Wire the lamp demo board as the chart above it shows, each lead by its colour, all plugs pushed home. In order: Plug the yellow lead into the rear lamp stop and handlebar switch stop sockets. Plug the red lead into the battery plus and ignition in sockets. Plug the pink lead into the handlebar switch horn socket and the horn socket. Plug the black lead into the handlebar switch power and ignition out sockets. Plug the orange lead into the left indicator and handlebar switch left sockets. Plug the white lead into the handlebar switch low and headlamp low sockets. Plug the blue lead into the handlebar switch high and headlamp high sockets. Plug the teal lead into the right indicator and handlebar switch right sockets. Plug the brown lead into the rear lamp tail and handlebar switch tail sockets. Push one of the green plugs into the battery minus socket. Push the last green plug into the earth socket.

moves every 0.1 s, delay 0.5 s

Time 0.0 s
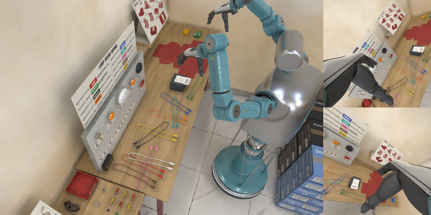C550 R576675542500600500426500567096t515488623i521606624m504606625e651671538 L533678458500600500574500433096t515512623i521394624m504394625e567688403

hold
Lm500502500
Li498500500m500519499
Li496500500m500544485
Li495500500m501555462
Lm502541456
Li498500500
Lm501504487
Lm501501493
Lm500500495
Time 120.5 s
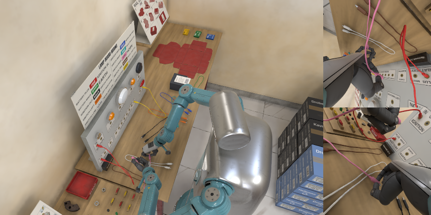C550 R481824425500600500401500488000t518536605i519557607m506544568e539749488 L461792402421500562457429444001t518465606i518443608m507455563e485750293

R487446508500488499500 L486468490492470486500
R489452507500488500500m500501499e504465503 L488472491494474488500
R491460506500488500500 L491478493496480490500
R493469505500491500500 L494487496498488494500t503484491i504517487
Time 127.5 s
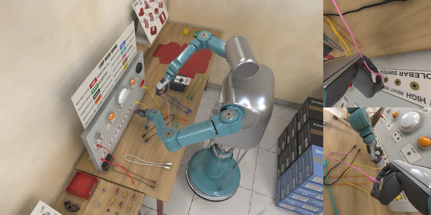C550 R499797527499600500413500451000t517536605i519556607m506545563e570727587 L452808499407505535472429435001t518465606i519444608m507455562e512754408

L496500501
L495500501
L493500501
L492500501
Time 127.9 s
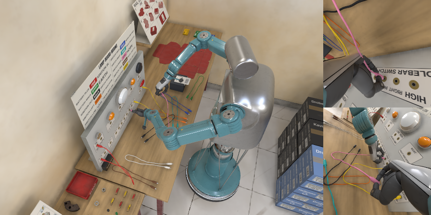C550 R499797527499600500413500451000t518536606i519556607m506545563e570727587 L450808500407505537471429436001t518465606i519444608m507455562e512753410

L492499501
L491499501
L490499501
L489499502
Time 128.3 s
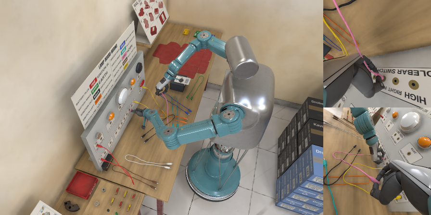C550 R499797527499600500413500451000t518536606i519556607m506545563e570727587 L449808500407505537471429436001t518465606i519444608m507455562e512753411

L488499502
hold
L491500500
hold
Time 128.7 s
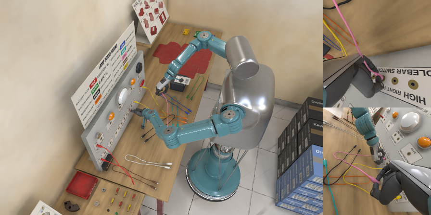C550 R499797527499600500413499451000t518536606i519556607m506545563e570727587 L448808501407505537470429436001t518465606i519444608m507455562e512753412

hold
L494500500
L498500500
L499500500
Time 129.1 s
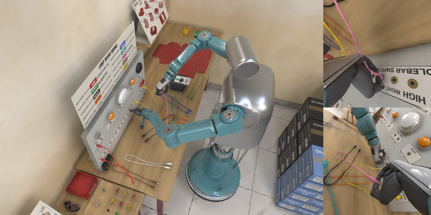C550 R499797527499600500413499451000t518536606i519556607m506545563e570727587 L447808501407505537470429436001t517466606i519444607m507455562e511753412

L500500500
L500500500
Lt502483490i503517489
Lt502487493i503513492
Lt501491495i501509494m500500499
Lt501494497i501507497
